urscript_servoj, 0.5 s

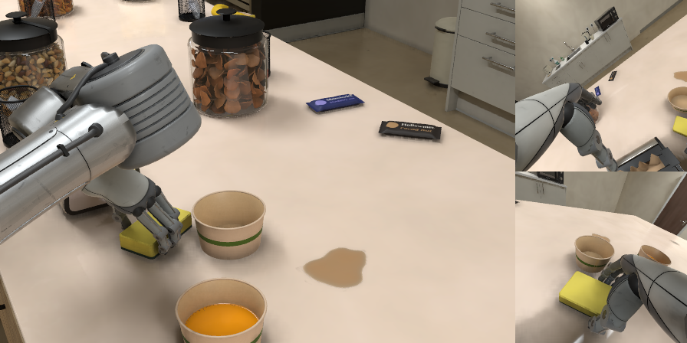R joints 109 17 -90 93 -102 99 -20, 533 94 27, 25 15 -96, 53 -85 0, 71, tips 12 8 133, 25 95 135, 7 95 135, -12 96 131. L joints 98 82 -49 114 93 -97 56, 570 309 357, 0 0 -100, -100 0 0, 104, tips 9 10 133, 25 -112 135, 7 -113 135, -11 -113 131. Torso joints 624. Camera 259 -770 614, 42 77 -48, 87 -48 -2
servoj([1.9085, 0.2900, -1.5732, 1.6198, -1.7764, 1.7259, -0.3574]) # right
rq_move(81) # right
set_thumb([0.012, 0.008, 0.133]) # right
set_index([0.025, 0.095, 0.135]) # right
set_middle([0.007, 0.095, 0.135]) # right
set_ring([-0.012, 0.096, 0.131]) # right
servoj([1.7051, 1.4333, -0.8596, 1.9887, 1.6265, -1.6894, 0.9778]) # left
rq_move(0) # left
set_thumb([0.009, 0.010, 0.133]) # left
set_index([0.025, -0.112, 0.135]) # left
set_middle([0.007, -0.113, 0.135]) # left
set_ring([-0.011, -0.113, 0.131]) # left
set_torso([0.624])

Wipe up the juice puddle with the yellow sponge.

servoj([1.9041, 0.2818, -1.5761, 1.6107, -1.7734, 1.7310, -0.3452]) # right
rq_move(152) # right
set_thumb([0.012, 0.016, 0.134]) # right
set_index([0.025, 0.083, 0.136]) # right
set_middle([0.007, 0.083, 0.135]) # right
set_ring([-0.012, 0.084, 0.131]) # right
